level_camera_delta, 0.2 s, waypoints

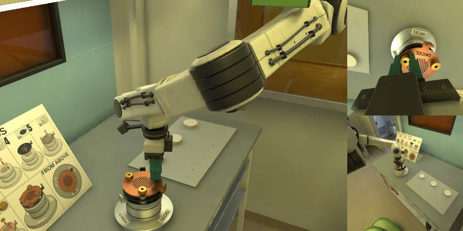R -49 562 757, 0 100 0, -4 0 -100, 21. Base. Camera 688, 0 45 89, 100 0 0

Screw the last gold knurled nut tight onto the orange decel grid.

R499500499500532500515 B500500500
